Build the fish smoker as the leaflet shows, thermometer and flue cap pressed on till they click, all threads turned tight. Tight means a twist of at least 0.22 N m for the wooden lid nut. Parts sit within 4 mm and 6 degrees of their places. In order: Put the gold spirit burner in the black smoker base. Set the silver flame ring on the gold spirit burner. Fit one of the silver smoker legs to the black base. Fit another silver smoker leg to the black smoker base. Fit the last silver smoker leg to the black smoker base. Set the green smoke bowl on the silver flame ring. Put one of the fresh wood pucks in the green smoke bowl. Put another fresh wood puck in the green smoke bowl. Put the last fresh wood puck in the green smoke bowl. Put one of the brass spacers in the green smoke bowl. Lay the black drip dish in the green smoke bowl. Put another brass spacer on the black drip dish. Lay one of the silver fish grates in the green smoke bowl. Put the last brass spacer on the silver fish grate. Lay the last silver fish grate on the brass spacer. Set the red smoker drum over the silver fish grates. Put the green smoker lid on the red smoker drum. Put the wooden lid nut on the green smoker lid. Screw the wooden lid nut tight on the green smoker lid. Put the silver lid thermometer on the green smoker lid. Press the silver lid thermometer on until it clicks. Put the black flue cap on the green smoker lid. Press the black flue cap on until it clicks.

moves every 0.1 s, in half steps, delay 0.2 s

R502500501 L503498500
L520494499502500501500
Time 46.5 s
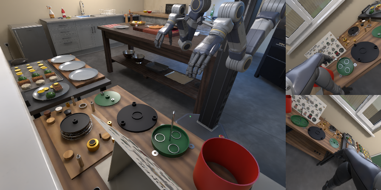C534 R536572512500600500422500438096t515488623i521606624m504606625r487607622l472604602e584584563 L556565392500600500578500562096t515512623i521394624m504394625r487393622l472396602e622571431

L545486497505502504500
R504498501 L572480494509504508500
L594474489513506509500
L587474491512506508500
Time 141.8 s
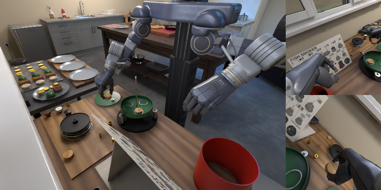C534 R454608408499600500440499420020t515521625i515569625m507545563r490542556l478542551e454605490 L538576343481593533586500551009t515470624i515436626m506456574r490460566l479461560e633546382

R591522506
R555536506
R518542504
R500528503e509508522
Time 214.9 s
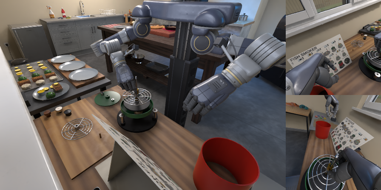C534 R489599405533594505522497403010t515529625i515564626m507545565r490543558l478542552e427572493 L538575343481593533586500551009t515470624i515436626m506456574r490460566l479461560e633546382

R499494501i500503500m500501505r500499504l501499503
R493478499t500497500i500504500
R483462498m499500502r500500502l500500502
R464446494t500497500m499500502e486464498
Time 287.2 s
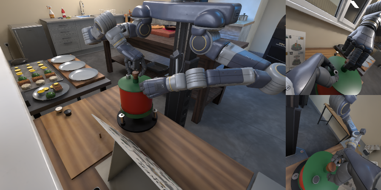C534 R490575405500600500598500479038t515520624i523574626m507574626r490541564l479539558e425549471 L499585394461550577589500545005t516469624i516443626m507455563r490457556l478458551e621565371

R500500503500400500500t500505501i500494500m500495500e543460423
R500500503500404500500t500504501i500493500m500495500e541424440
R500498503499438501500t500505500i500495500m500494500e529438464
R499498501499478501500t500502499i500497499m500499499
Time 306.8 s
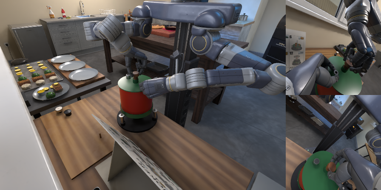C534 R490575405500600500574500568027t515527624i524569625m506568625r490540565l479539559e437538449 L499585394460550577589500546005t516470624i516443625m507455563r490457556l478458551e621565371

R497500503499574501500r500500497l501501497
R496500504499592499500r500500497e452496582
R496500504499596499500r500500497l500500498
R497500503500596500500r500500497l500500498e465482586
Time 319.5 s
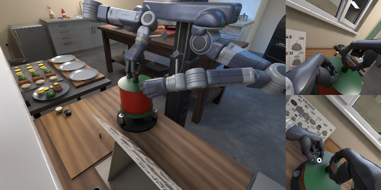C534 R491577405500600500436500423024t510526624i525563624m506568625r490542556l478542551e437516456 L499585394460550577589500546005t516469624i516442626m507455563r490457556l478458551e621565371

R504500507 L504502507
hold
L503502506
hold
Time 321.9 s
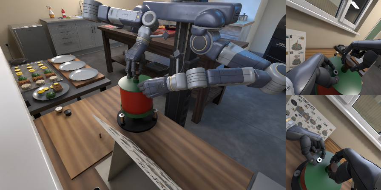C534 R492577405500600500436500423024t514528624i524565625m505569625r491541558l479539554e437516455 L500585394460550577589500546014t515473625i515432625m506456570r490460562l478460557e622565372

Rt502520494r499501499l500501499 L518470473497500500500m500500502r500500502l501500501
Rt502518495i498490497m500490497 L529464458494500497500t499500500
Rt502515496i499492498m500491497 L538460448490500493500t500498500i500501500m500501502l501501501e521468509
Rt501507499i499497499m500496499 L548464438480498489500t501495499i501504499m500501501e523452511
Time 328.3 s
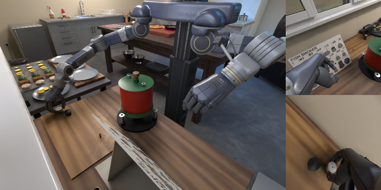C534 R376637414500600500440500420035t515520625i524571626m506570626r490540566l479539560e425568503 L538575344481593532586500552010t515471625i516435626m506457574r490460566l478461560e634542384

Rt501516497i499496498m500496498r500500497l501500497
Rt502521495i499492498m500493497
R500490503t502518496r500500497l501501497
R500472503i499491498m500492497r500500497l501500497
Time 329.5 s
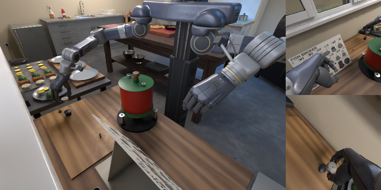C534 R394616411500600499446499416032t515522624i524570625m506569625r490541558l479540553e424558510 L538575344481593532586500552010t515471625i516435626m506457574r490460566l478461560e634542384

R593444489501490499500e494472494
R593444489501490499500r499501499e494474486
R593444489500490500500e493470485
R593444489499490499500e492468479
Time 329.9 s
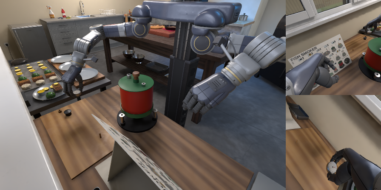C534 R415604408500600500452499412032t515522624i524570625m506569625r490542556l478541551e423552511 L538575344481593532586500552010t515471625i516435626m506457574r490460566l478461560e634542383

R593444489500490497500
R593444489501490499500
R593444489500490500500
R593444489500490500500e497462448
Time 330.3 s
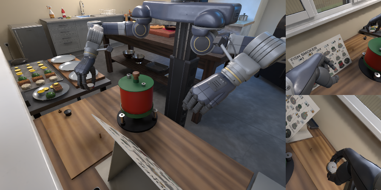C534 R435591405500600499459499409032t515522624i524570625m506569625r490542556l478541551e421545506 L538575344481593532586500552010t515471625i516435626m506457574r490460566l478461560e634542383

R593444489501490499500e500456442
R593444489501490499500e504454438
R592444491500490500500
R592444491500490500500
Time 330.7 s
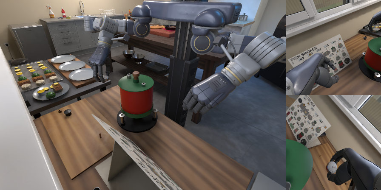C534 R456579402500600500466500406032t515522624i524570625m506569625r490542556l478541551e421537495 L538575344481593532586500552010t515471625i516435626m506457574r490460566l478461560e634542383

R592446491500490500500
R593444489499490499500e528454427
R595446491500490497500e535452428
R597454491501488499500
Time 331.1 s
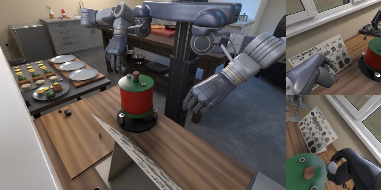C534 R477567399499600500473499404032t515522624i524570625m506569625r490542556l478541551e424527479 L538575344481593532586500552010t515471625i516435626m506457574r490460566l478461560e634542383

R588482492500486500500e536502421
R561536494500486500500e518540440
R532572498499488499500e505548469
R511570503499492499500e494540492 L499498504
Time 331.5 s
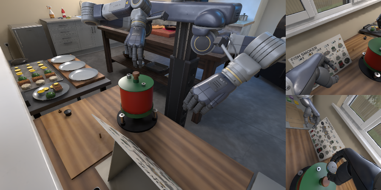C534 R497561397500600500483500402032t515522624i524570625m506569625r490542556l478541551e432520462 L538575344481593532586500552010t515471625i516435626m506457574r490460566l478461560e634542383

R503548506500496500500e493526499
R502522504500498500500
hold
hold
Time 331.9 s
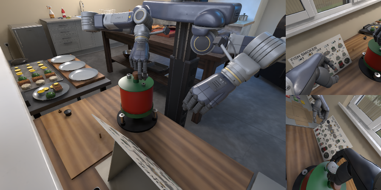C534 R499574396500600500488500401032t515522624i524570625m506569625r490542556l478541551e432529458 L538575344481593532586500552010t515471625i516435626m506457574r490460566l478461560e634542384

hold
hold
hold
R496500504
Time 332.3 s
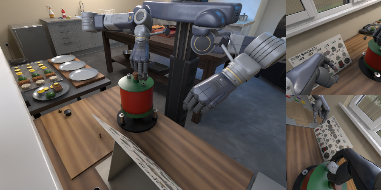C534 R500574396500600500488500401032t515522624i524570625m506569625r490542556l478541551e432529458 L538575344481593532586500552010t515471625i516435626m506457574r490460566l478461560e634542384

hold
hold
hold
hold
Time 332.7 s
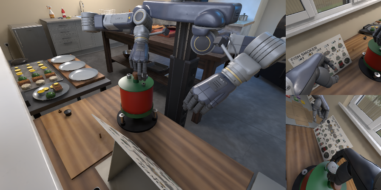C534 R499574396500600500488500401032t515522624i524570625m506569625r490542556l478541551e431529458 L538575344481593532586500552010t515471625i516435626m506457574r490460566l478461560e634542384

R501504501
R501508501
R500510500
R500510500499500501500
R501510501
R501510501
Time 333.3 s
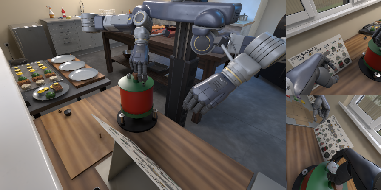C534 R499576396500600500488500401032t515522624i524570625m506569625r490542556l478541551e431530458 L538575344481593532586500552010t515471625i516435626m506457574r490460566l478461560e634542384

R500508503
R500508503
R500510503
R500510503t502518496r500501500
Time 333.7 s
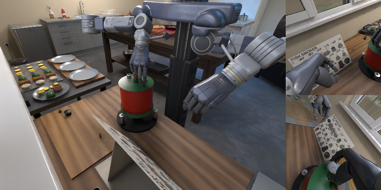C534 R499578395500600500488500401032t515522624i524570625m506569625r490542556l478541551e432532457 L538575344481593532586500552010t515471625i516435626m506457574r490460566l478461560e634542384

R500498503
hold
hold
hold
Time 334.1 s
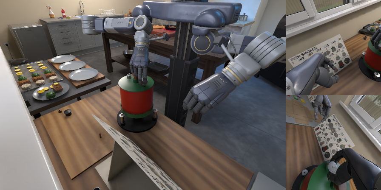C534 R499579395500600500488500401032t515522624i524570625m506569625r490543556l478541551e432532457 L538575344481593532586500552010t515471625i516435626m506457574r490460566l478461560e634542384

hold
R500500503
hold
R499502504t503525493i498487497m499489497
R499506504t503527492i498486496m499488496
R500508503t503528492
hold
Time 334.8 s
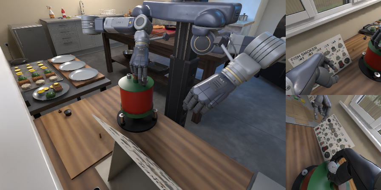C534 R499579395500600500488499401032t515522624i524569625m506569625r490543556l478541551e432532457 L538575344481593532586500552010t515471625i516435626m506457574r490460566l478461560e634542384

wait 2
R500502503
R500500503t502521494i499489497m500491497
Rt501507499i500496499m500497499
Rt500499500i500501500m500501500
Rt500498500i500502500m500502500
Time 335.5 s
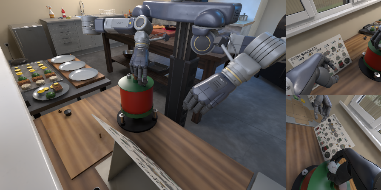C534 R499580395500600500488500401032t515522624i524569625m506569625r490543556l478541551e432533457 L538575344481593532586500552010t515471625i516435626m506457574r490460566l478461560e634542383

Rt500497500i500503500m500503500
Rt500497500i500504500m500504500
R500498503t500492500i500509500m500510500r500498503l500500503
Rt500494500r500498506l500499503
Rr500499504l501498506
Rm501502500r500500502l501499503
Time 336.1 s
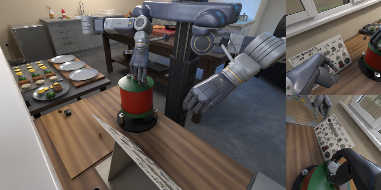C534 R499580395500600500488500401048t515514624i524578625m506578625r490542558l478541553e432533457 L538575344481593532586500552010t515471625i516435626m506457574r490460566l478461560e634542384

R499494504r500500502l500500503
R499476504l500500502
R499460501501500499500r500500502
R500468503r500500502
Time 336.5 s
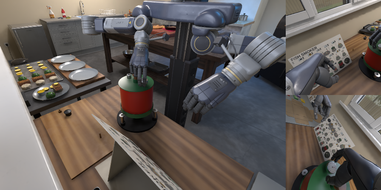C534 R499579396500600500488500401053t515512624i524580625m506581625r490541562l478540557e431532457 L538575344481593532586500552010t515471625i516435626m506457574r490460566l478461560e634542384

Rr500500502l501500501
Rr500500502
R500500503t500505500i500496500m500496500r500499502l500499501
Ri500495500m500495500
Rt500505500i500495500m500495500
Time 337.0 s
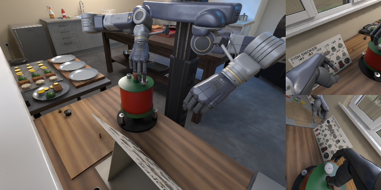C534 R499574395500600500488500401053t515512624i524580625m507581625r490541565l479540559e432530457 L538575344481593532586500552010t515471625i516435626m506457574r490460566l478461560e634542384

Rt500504500i500495500m500495500
Rt500504500i500495500m500495500
Rt500504500i500496500m500495500
Rt500504500i500496500m500496500
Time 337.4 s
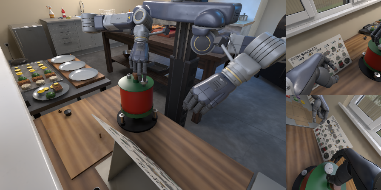C534 R499574395500600500488500401042t515518624i524574625m507575625r490540566l478539560e432530457 L538575344481593532586500552010t515471625i516435626m506457574r490460566l478461560e634542384

Rt500504500i500496500m500496500
Rt499504500i500496500m500496500
Rt499505500i500496500m500496500
Rt500505500i500496500m500496500
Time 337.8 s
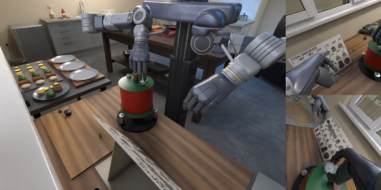C534 R499574395500600500488500401031t516523624i524569625m506569625r490540566l478539560e432530457 L538575344481593532586500552010t515471625i516435626m506457574r490460566l478461560e634542384

Rt500505500i500496500m500496500
Rt500505500i500496500m500495500
Rt500505500i500495500m500495500
Rt500505500i499495500m500495500
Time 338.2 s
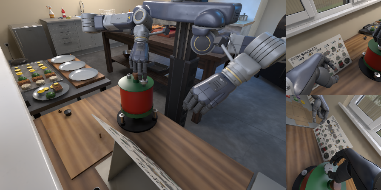C534 R499574395500600500488500401020t515528625i524564625m506564625r490540566l478539560e432530457 L538575344481593532586500552010t515471625i516435626m506457574r490460566l478461560e634542384

Rt500505500i499495500m500495500
Rt500503500i500498500m500499500
Rt500507498i500497499m500497499r500500499
R500500503t500502500i500499500m500499500r500501500
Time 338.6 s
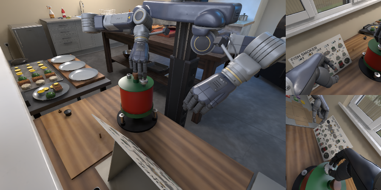C534 R499574395500600500488500401008t515535625i523558625m506558625r490540566l478539560e432530457 L538575344481593532586500552010t515471625i516435626m506457574r490460566l478461560e634542384

R500506503t501509497i499496499m500496498r500500499l501501499
R500512503t502516493i498492497m499492496r500500497l501501497
Rt500498501i500501501m500501501r500500501l501500500
Ri501502501r500500501
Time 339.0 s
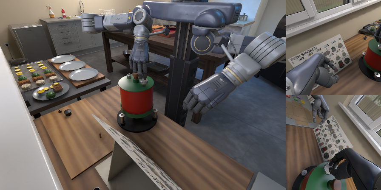C534 R499574395500600500488500401000t515540624i523555625m506555624r490540566l478539559e432531457 L538575344481593532586500552010t515471625i516435626m506457574r490460566l478461560e634542384

Rr500500502l500500502
hold
hold
hold
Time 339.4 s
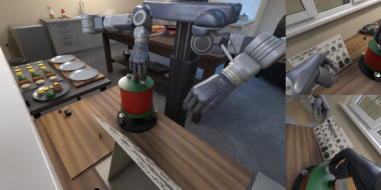C534 R499576395500600500488500401002t515539624i524555625m506556625r490540566l479539560e432531457 L538575344481593532586500552010t515471625i516435626m506457574r490460566l478461560e634542384

R500500503
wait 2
R500502503
R500508503
R502514504
R502518504i500501500
R500522503
R499526504i500502501
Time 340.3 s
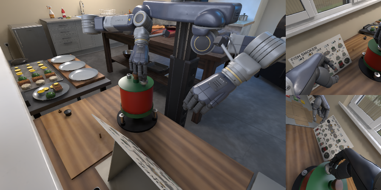C534 R499576395500600500488500401002t515538625i524555625m506555625r490540566l479539560e432532457 L538575344481593532586500552010t515471625i516435626m506457574r490460566l478461560e634542384

R499526504t499500500m500502501
R499530504
R499536504m500502501
R500538503t500499500
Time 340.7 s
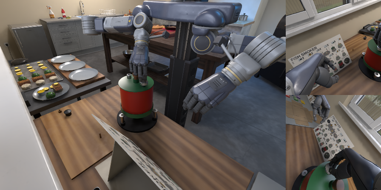C534 R499577395501600499488499401002t515538624i523555625m506555625r490540566l479539560e431533457 L538575344481593532586500552010t515471625i516435626m506457574r490460566l478461560e634542383

hold
R499540504
Rt500499501i501502501
hold
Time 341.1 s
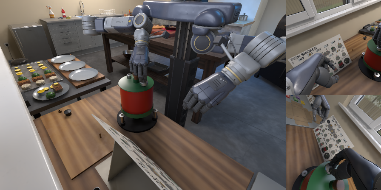C534 R499577395501600499488499401002t515538624i523555625m506556625r490540566l479539560e431533457 L538575345481593532586500552010t515471625i516435626m506457574r490460566l478461560e634542383

hold
R499520504506500503500i502502500m500502501
R500504503t501494501i502506500m500506501
R501494501504500501500t500493501i501507500m500506501
R502486504t500492501i501508501m500507501
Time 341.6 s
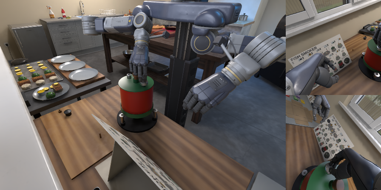C534 R499577395500600500488500401002t515539624i524556625m506556625r490540566l479539560e432533457 L538575344481593532586500552010t515471625i516435626m506457574r490460566l478461560e634542383

R502486507t500489500i499511500m500512500
Rt500484499i499515499m500516499
Rt500482499i499517499m500517499
Ri500511500
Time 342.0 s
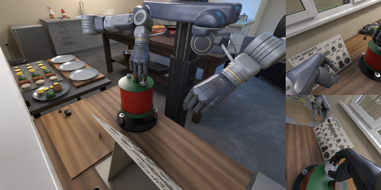C534 R499575395500600502488502401026t515527625i524568625m506568626r490540566l479539560e432532456 L538575344481593532586500552010t515471625i516435626m506457574r490460566l478461560e634542384

Rm500505500
hold
hold
hold
hold
